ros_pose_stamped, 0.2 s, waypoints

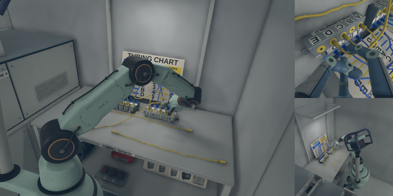R 537 -286 95, 48 56 -68, 48 48 74, 29, tips 0 29 102, 17 10 147, -17 10 147. Base. Camera -447 -423 712, 84 22 -49, 28 -96 4
pose: {position: {x: 0.5371, y: -0.2856, z: 0.0955}, orientation: {x: 0.340, y: 0.850, z: 0.380, w: 0.132}}
gripper: {position: 0.0289}
thumb: {thumb_x: 0.0000, thumb_y: 0.0285, thumb_z: 0.1020}
index: {index_x: 0.0171, index_y: 0.0096, index_z: 0.1469}
middle: {middle_x: -0.0166, middle_y: 0.0097, middle_z: 0.1466}
base: {forward: 0.0000, left: 0.0000, turn_left: 0.000}

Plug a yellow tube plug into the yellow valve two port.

pose: {position: {x: 0.5219, y: -0.3023, z: 0.1045}, orientation: {x: 0.340, y: 0.850, z: 0.380, w: 0.132}}
gripper: {position: 0.0287}
thumb: {thumb_x: 0.0000, thumb_y: 0.0285, thumb_z: 0.1022}
index: {index_x: 0.0170, index_y: 0.0097, index_z: 0.1469}
middle: {middle_x: -0.0167, middle_y: 0.0093, middle_z: 0.1467}
base: {forward: -0.0001, left: 0.0001, turn_left: 0.000}
